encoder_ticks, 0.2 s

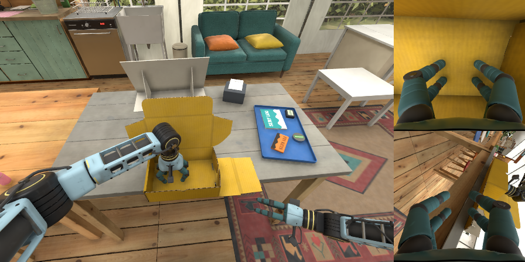R joints 26 72 -91 85 25 50 -6, 350 -268 740, 49 82 -30, -21 44 87, 32, tips 18 -24 131, 19 24 131, -19 24 131, -19 -24 131. L joints 58 18 -76 81 -120 88 150, 476 45 798, 0 0 -100, 0 100 0, 49, tips 18 33 131, 19 -32 131, -19 -33 131, -19 33 131. Torso joints 691. Base. Head -6 46. Camera 129 -9 1393, 69 -7 -72, -10 -99 0
2343,2872,1010,3018,2330,2616,1981,32,18,-24,131,19,24,131,-19,24,131,-19,-24,131,2711,2254,1180,2967,683,3047,3751,49,18,33,131,19,-32,131,-19,-33,131,-19,33,131,691,0,0,2048,1982,2570

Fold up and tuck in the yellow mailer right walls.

2353,2865,1012,3011,2326,2611,1995,32,18,-25,131,19,25,131,-19,25,131,-19,-25,131,2703,2252,1172,2956,674,3032,3749,50,18,31,132,19,-35,133,-19,-35,132,-19,33,131,690,0,0,2048,1983,2570
